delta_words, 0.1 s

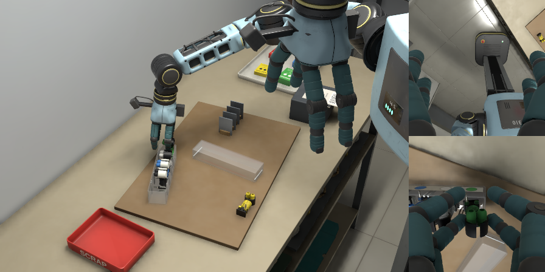R -116 967 1218, -9 99 -6, 8 7 99, 23, tips 19 -20 131, 19 19 131, -19 19 131, -19 -19 131. L 126 406 579, 0 100 0, -32 0 95, 112, tips 19 66 131, 19 -66 131, -19 -66 131, -19 66 131. Base. Camera 1040, 0 61 79, 100 0 0

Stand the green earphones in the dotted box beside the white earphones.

R left 1 down 4 tipaway 3i500500500m500497499r500503499 L near 1 B500500500
